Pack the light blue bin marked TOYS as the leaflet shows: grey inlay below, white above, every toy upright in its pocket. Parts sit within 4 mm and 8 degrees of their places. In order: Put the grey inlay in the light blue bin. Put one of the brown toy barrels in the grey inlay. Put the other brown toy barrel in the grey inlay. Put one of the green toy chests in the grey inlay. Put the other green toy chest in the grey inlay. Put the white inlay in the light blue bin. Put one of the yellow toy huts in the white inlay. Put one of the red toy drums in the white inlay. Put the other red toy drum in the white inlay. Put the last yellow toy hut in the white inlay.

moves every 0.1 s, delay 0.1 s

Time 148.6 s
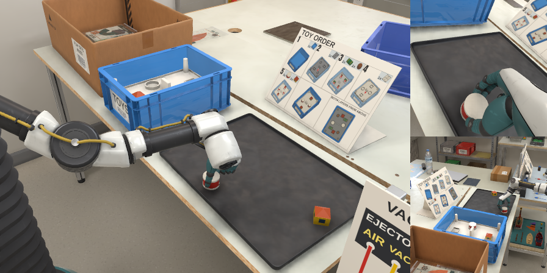C535 R501675452476597509535500594040t515517624i524571626m506572625r490540560l479540554e430616404

R495465512r500501497l500501498
R494467519501500501500
R494472522
R494480520501499501500r499501499l500501499
R495486516
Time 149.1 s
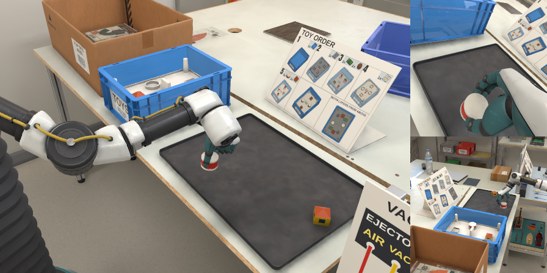C535 R500662459475596510535499594040t515517624i524571625m506572625r490541557l479541552e431614403

R496490510
R497494505500500501500t500514498r500502499
hold
hold
hold
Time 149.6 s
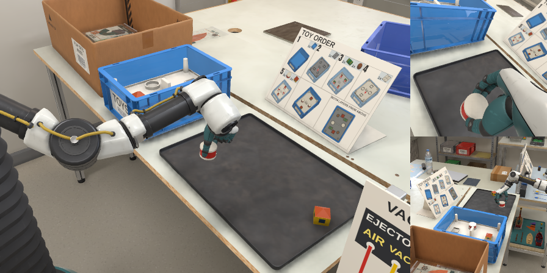C535 R499659462474596510534499594040t514517624i524571625m506572625r490543556l478541551e431614405

R496494504501500500500
R493489510502499501500
R490482518503498502500
R487478525503498503500
R484473533503498503500
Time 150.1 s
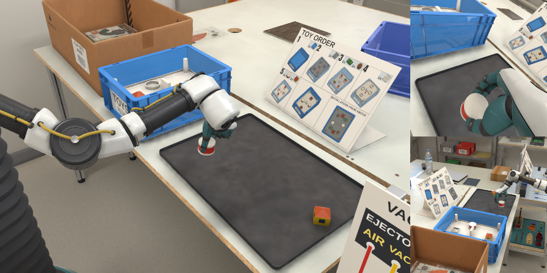C535 R498656466472595512533498594040t514517624i524571625m506572625r490543556l478541551e431614406

R482469541503499504500
R482469547
R482470549500501503500
R482473551498502501500
R481475552497504501500t502515498
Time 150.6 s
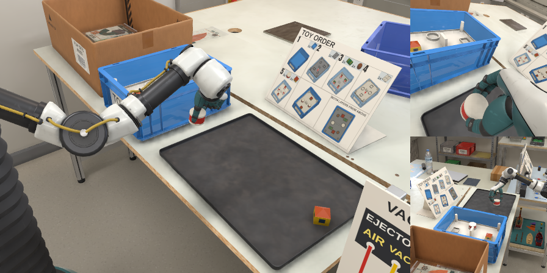C535 R491643486467593515532496595040t514517624i524571625m506572625r490543556l478541551e431616418

R480478552497505499500
R479480552496506499500
R478483552496506498500
R476484553496507498500
R474488552496509497500
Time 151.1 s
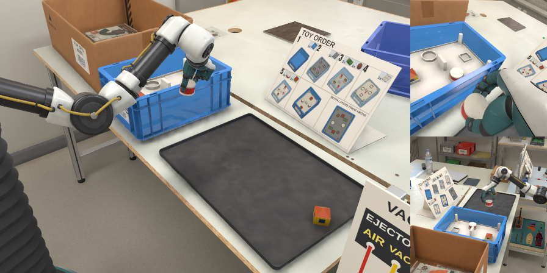C535 R481633514469594512541502591039t515517625i524571625m506572625r490543556l478541551e425616448

R472492552496509497500
R470497551496509497500
R468501550496509496500
R467505549497509496500
R466508548498509496500
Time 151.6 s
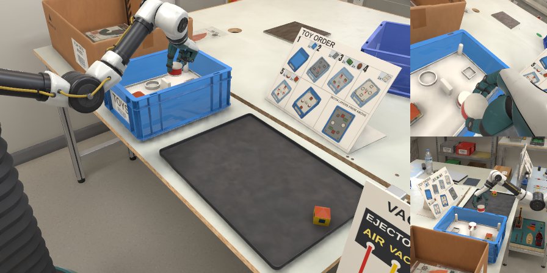C535 R469631540474596510555506584039t515517625i524571625m506572625r490543556l478541551e411616470

R466511546499508497500
R465514544499508497500
R464517542500507497500
R464521540501506497500
R467526534502505497500
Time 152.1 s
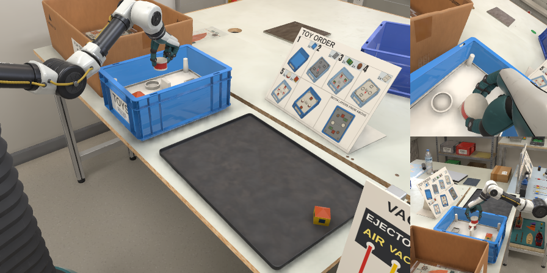C535 R454639563480597511565505576039t515517625i524571625m506572625r490543556l478541551e395614483

R474530526503504497500
R483532514
R492531505502502498500
R497525500501501498500
R498517499
